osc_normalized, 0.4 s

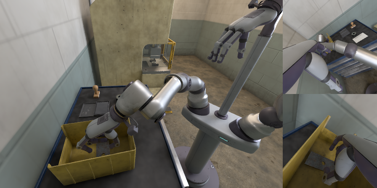R 765 -243 1006, 8 2 -100, 80 -59 6, 30, tips 17 15 121, 26 86 122, 6 36 98, -11 31 87. L 315 -58 1301, 0 0 -100, -87 50 0, 106, tips 17 12 136, 28 -115 137, 5 -116 138, -18 -116 134. Camera 864 33 1437, -60 -56 -57, -70 72 4

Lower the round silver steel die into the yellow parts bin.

[0.021, -0.001, 0.390, -0.146, -0.153, 0.073, 0.44, 0.001, 0.000, -0.008, 0.000, 0.000, 0.000, 0.000, 0.000, 0.000, 0.000, 0.001, 0.006, 0.000, 0.000, 0.000, 0.000, 0.000, 0.000, -1.00, 0.000, 0.000, 0.000, 0.000, 0.000, 0.000, 0.000, 0.000, 0.000, 0.000, 0.000, 0.000]
